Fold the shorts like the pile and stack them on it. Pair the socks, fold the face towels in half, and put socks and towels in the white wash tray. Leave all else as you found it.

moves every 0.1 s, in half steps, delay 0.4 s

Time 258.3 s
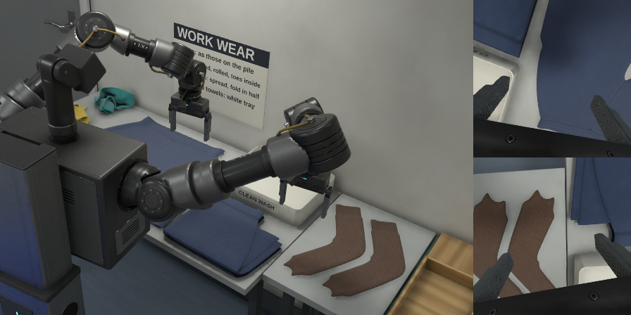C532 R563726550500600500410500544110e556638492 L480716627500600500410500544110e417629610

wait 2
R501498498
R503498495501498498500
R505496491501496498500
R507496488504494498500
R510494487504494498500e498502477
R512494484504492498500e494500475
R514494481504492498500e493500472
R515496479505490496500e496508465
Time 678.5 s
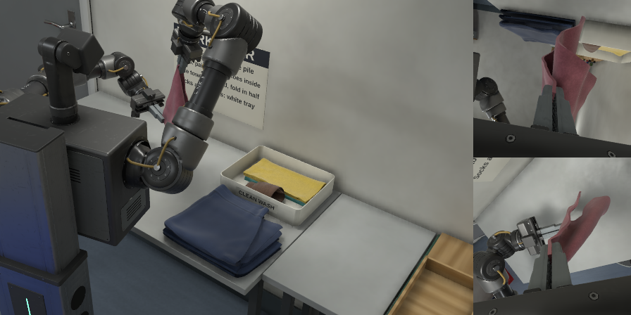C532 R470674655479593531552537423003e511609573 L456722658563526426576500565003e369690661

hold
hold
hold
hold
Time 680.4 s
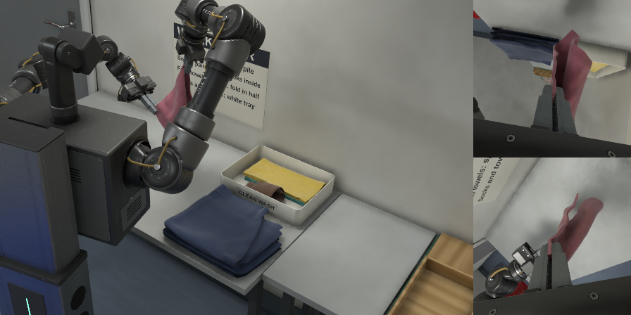C532 R475675657483593534536538414003e513610573 L449716663566552445565499576003e353685663

R514506504501516503500 L485478512517488515500
R516506505501516503500 L484478514517486515500e489456495
R514506504499516502500 L487476513517486515500e489450495
R514506504499514502500 L487476510517486515500e490448494
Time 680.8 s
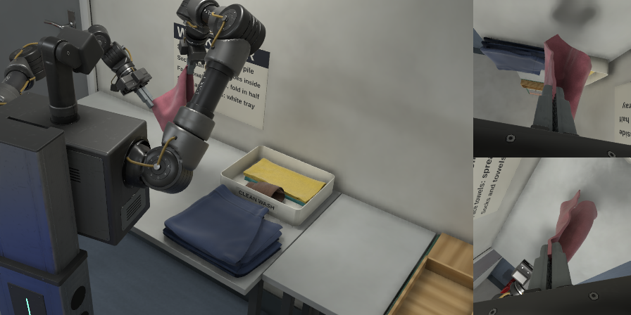C532 R478676658485593534525537411003e513610573 L445711666564565459557496582003e348677663

R512506503499516502500 L489476510517486515500
R514508504499516502500 L489476510518486516500e502450492
R514508504498516503500 L491476511518488516500e505440489
R517510503498516503500 L490476513517486515500e506440487
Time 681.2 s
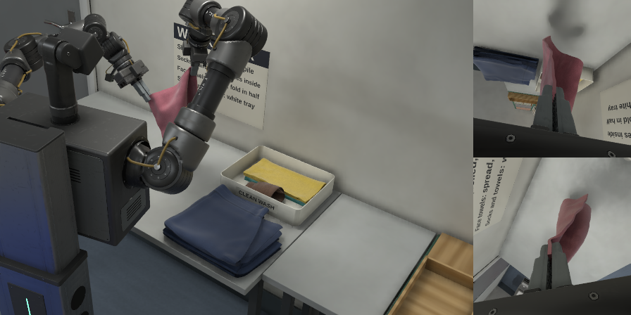C532 R480677659487593535516537409003e514611574 L443707668560574471551492586003e346668662

R515510502501516503500 L491474511517486515500e507442485
R514510504501514503500 L494474510517486515500e510438483
R514510504499514502500 L494472510517486515500e515432479
R514510504499516502500 L495474509517486515500e516434477
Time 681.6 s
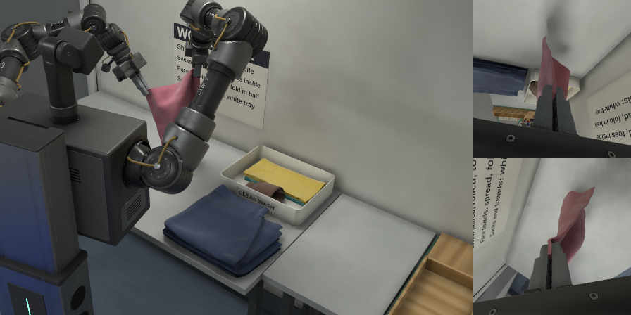C532 R483679659489593536506536407003e515612575 L441702671554583485544487589003e346657660

R514512504499516502500 L496474507517486515500e522440476
R514512504499516502500 L498472508517488515500e527440475
R514512504498516503500 L499470509518488516500e531438469
R514512504500516504500 L501470510518486516500e533436466
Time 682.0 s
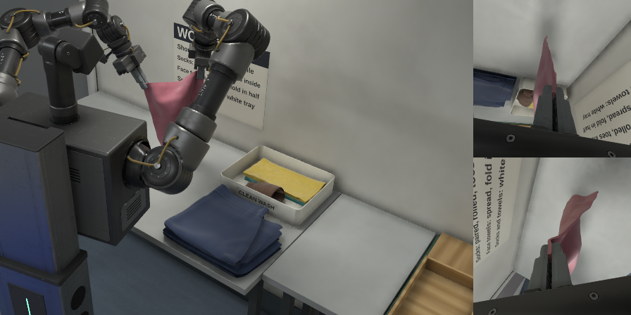C532 R486681660491593536496536407003e516614575 L439697673546589500537481591003e349645656

R514514504501514503500 L502472508518486516500e536436461
R515514502499514502500 L503470507517486515500e539436456
R514514504499516502500 L503470507517486515500e543440453
R512514503499516502500 L503470507518486513500e541452460
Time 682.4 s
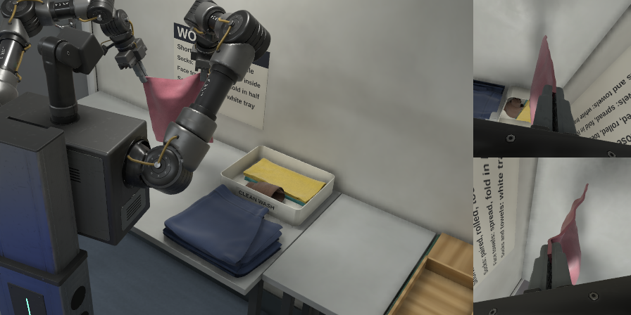C532 R489684661493593536485535408003e517615577 L439692674536592514532474591003e355633650

R508510502 L502482504e529474476
L501492503505496503500
hold
hold
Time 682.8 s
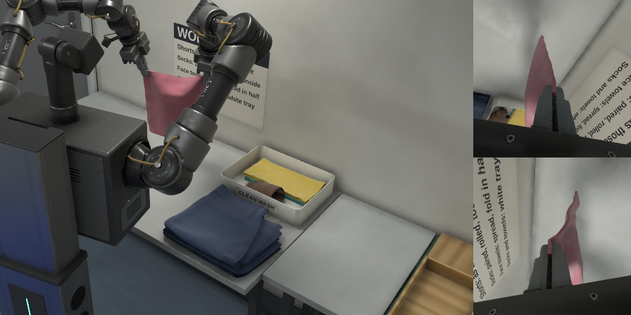C532 R492687662496593536475534410003e518617578 L440686676524593528526466590003e363621642

hold
hold
hold
L503500499
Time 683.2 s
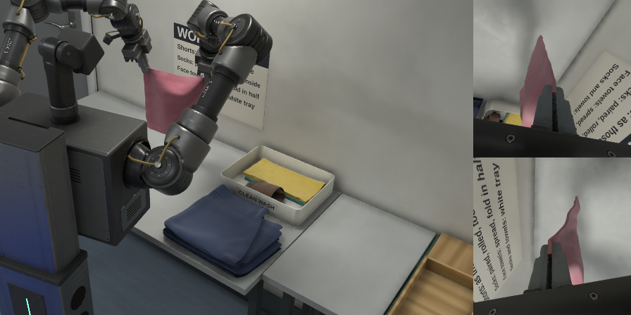C532 R492687662496593536475534410003e518617578 L440685676523593529525465590003e364620641

hold
L501500498
hold
hold
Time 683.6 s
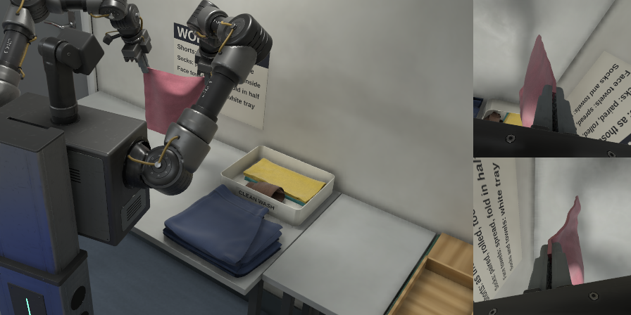C532 R492687662496593536475534410003e518617578 L440685676523593529525466590003e364620641

hold
hold
hold
hold
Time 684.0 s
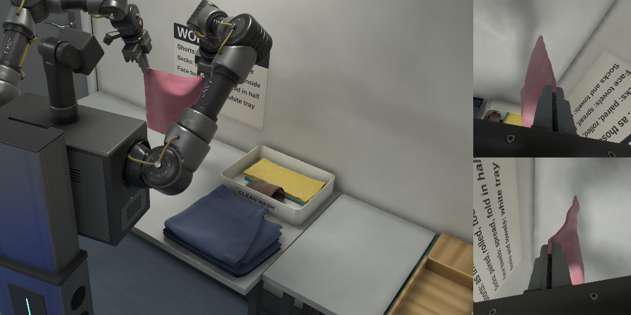C532 R492687662496593536475534410003e518617578 L440685676523593529525465590003e364620641

hold
hold
hold
hold
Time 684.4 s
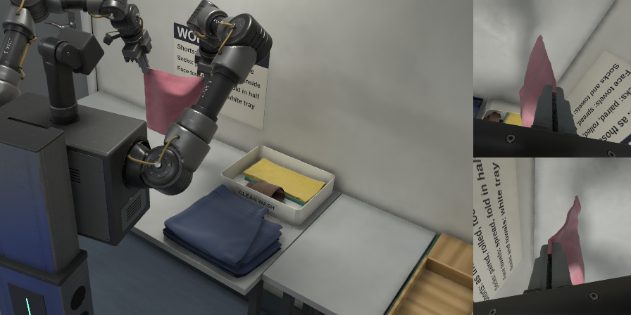C532 R492687662496593536475534410003e518617578 L440685676523593529525466590003e364620641

hold
B500500494
B500500481
B500500465
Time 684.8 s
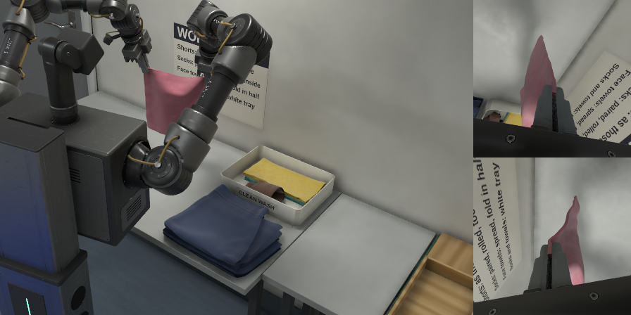C532 R492687662496593536475534410003e518617578 L440685676523593529525466590003e364620641

R507500497 L506500499 B500500450
L507500497 B500500438
R505500496 B500500430
L502498497502502501500 B500500426
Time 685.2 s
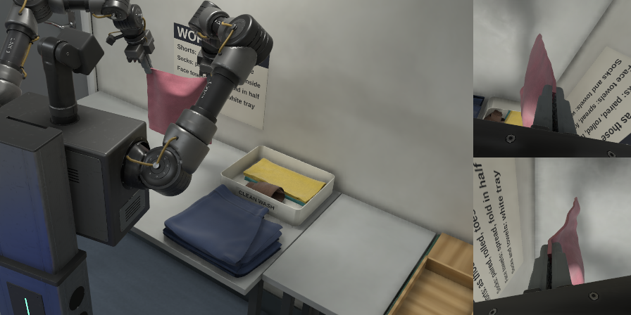C532 R498687658498593536470534411003e520617573 L447685674524593528529466589003e370620643

R499498497 B500500426
R498498499500502500500 B500500428
B500500436
B500500447
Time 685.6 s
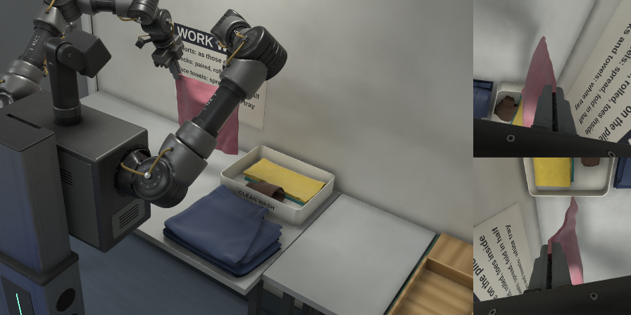C532 R522687638505593536454534418003e527617550 L474685664529593523546465582003e393620648

B500500461
R496498502500500500500 L495500504 B500500476
R495498504 L495500504498500499500
R497500505 L495500504
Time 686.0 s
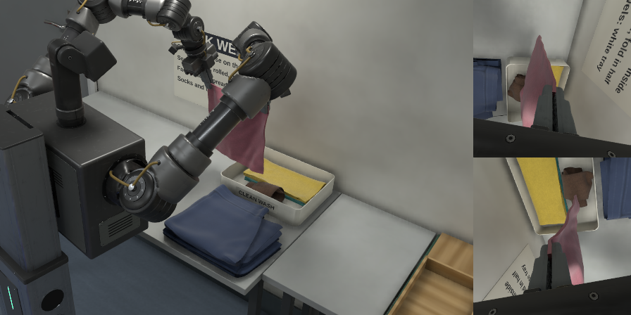C532 R541687613512593535438534429003e529617527 L501685647533593517562465571003e415620648

hold
hold
hold
hold
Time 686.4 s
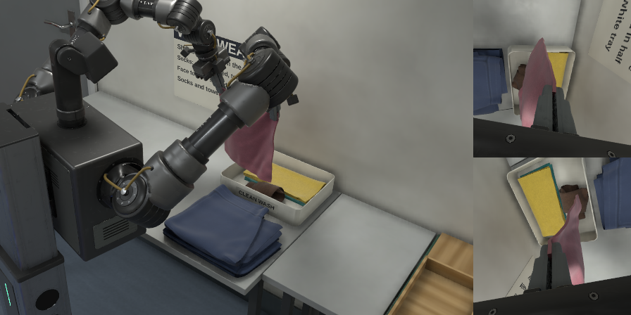C532 R543687609513593534436534431003e529617522 L503685645534593516563465569003e420620648

hold
hold
hold
R521496504500498500500 L513496498500498500500
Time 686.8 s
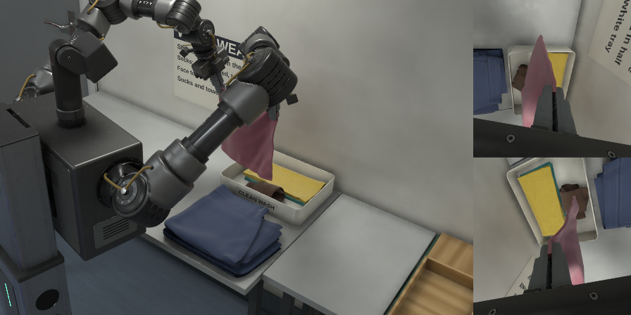C532 R543687609513593534436534431003e529617523 L503685645534593516563465569003e420620648

R541494509500494500500 L527494498500494500500e523492474
R552494511500492500500 L534494498500492500500e529486461
R553498509500492500500 L536494499502492501500e530490462
R549496509502492501500 L533496497500492500500e533498469
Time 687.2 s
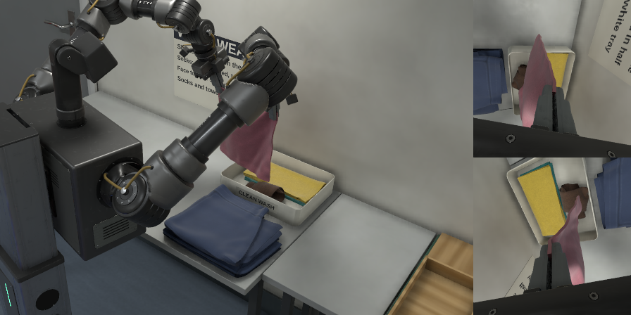C532 R544687610513593534437534431003e529617523 L503685645534593516563465570003e420620648

R545496507500492500500 L532496498500492500500
R543498506500492500500 L532500498500492500500
R541500502500492500500 L532500498500492500500
R539502501e511520509 L532504498
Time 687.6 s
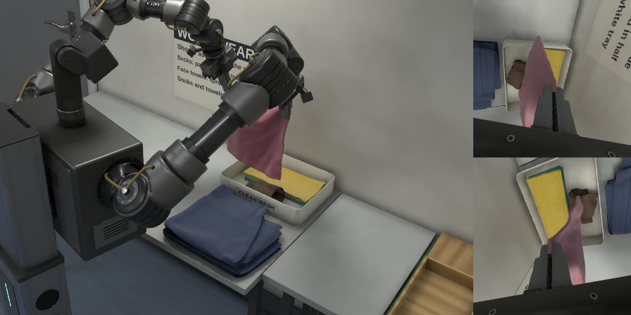C532 R555686612510593535441534427003e529620526 L511684645532593518558466574003e426619641

R536506499e513522510 L532504498
R536512499 L530510497
R534518498 L530516497
R533522497 L530524497
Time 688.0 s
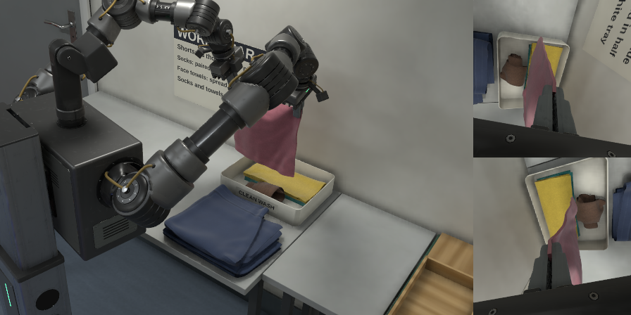C532 R564686613508593536445534424003e531622528 L517684645531593519555466576003e433620636

R531526496e518528504 L530526497
R529530495 L530530497
R526530492 L527530498
R517520496 L517520499
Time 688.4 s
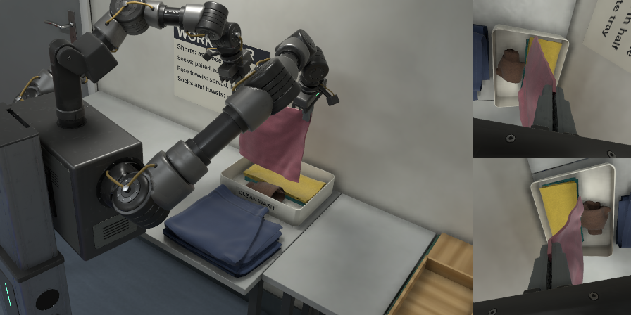C532 R570690612508593535445534424003e533626530 L523688644531593519555466576003e439624632

L506508499
L500498500
hold
hold
